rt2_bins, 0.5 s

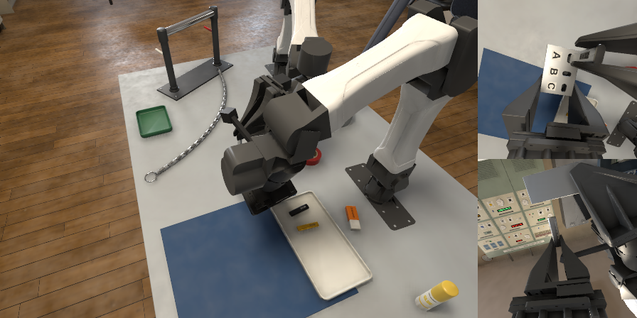R 389 180 194, 97 23 -6, -23 97 0, 11. L 391 220 119, 10 -39 -91, -98 -21 -1, 50. Camera 514 571 568, -20 -64 -74, -95 31 -1

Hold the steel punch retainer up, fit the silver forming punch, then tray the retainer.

0 127 127 121 127 131 124 225 128 128 128 128 128 128 120
